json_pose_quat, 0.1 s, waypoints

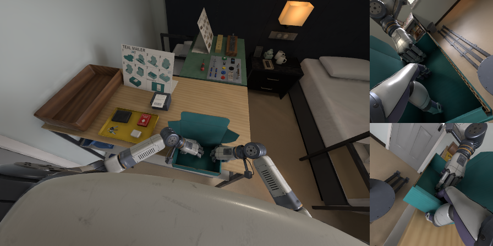R 349 -128 899, 0 5 -100, 4 100 5, 12, tips 16 35 124, 21 61 125, 4 63 125, -12 63 121, -28 62 109. L 358 27 896, 10 -1 -100, -1 100 -1, 89, tips 15 5 124, 21 -99 125, 4 -98 125, -13 -99 122, -27 -98 106. Base. Head 11 57. Camera 113 13 1603, 53 11 -84, 20 -98 0
{"right": {"position": [0.349, -0.128, 0.899], "rotation": [0.001, -0.018, -1.000, -0.023], "gripper": 0.012, "thumb": [0.016, 0.035, 0.124], "index": [0.021, 0.061, 0.125], "middle": [0.004, 0.063, 0.125], "ring": [-0.012, 0.063, 0.121], "little": [-0.028, 0.062, 0.109]}, "left": {"position": [0.358, 0.027, 0.896], "rotation": [0.050, -0.008, 0.999, -0.005], "gripper": 0.089, "thumb": [0.015, 0.005, 0.124], "index": [0.021, -0.099, 0.125], "middle": [0.004, -0.098, 0.125], "ring": [-0.013, -0.099, 0.122], "little": [-0.027, -0.098, 0.106]}, "base": [0.000, 0.000, 0.000], "head": [0.199, 1.001]}

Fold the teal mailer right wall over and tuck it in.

{"right": {"position": [0.351, -0.129, 0.898], "rotation": [0.003, -0.020, -1.000, -0.023], "gripper": 0.000, "thumb": [0.020, 0.070, 0.104], "index": [0.020, 0.040, 0.116], "middle": [0.005, 0.053, 0.121], "ring": [-0.012, 0.057, 0.120], "little": [-0.027, 0.059, 0.109]}, "left": {"position": [0.358, 0.034, 0.876], "rotation": [0.043, -0.003, 0.999, -0.006], "thumb": [0.012, 0.004, 0.125], "index": [0.021, -0.097, 0.125], "middle": [0.004, -0.100, 0.126], "little": [-0.028, -0.099, 0.106]}, "base": [0.000, 0.000, 0.001], "head": [0.195, 1.000]}
